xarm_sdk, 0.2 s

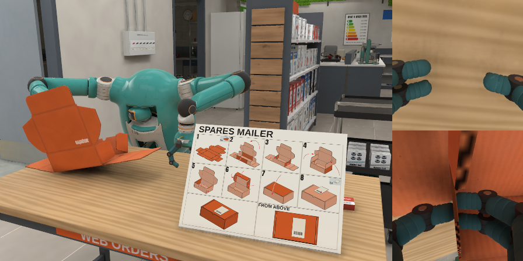R 571 -166 42, 44 29 -85, 2 94 33, 0, tips 0 -10 130, 12 5 131, -12 5 131. L 503 356 35, 0 -6 -100, -5 -100 6, 50, tips 0 34 131, 12 -33 132, -12 -33 132. Base. Camera 1725 821 501, -92 -31 -24, -32 95 -1
right.set_servo_cartesian([570.8, -165.7, 42.4, 158.9, 23.9, 169.7])
right.set_gripper_position(0)
right.move_thumb(0.0, -9.8, 129.6)
right.move_index(11.5, 4.5, 130.8)
right.move_middle(-11.5, 4.9, 130.8)
left.set_servo_cartesian([503.2, 355.7, 35.2, 176.6, -0.4, -2.6])
left.set_gripper_position(335)
left.move_thumb(0.0, 33.6, 131.1)
left.move_index(11.5, -32.9, 132.3)
left.move_middle(-11.5, -33.2, 132.3)
base.move(0.0, 0.0, 0.0)

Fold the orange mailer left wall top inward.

right.set_servo_cartesian([570.5, -166.9, 37.3, 158.9, 23.1, 169.4])
right.move_thumb(0.0, 7.1, 116.0)
right.move_index(11.5, -8.5, 120.8)
right.move_middle(-11.5, -12.4, 121.1)
left.set_servo_cartesian([503.2, 341.9, 20.8, 175.3, -0.4, -2.6])
left.move_thumb(0.0, 33.7, 131.1)
left.move_index(11.5, -33.3, 132.2)
left.move_middle(-11.5, -33.7, 132.2)
base.move(0.2, -0.1, 0.0)
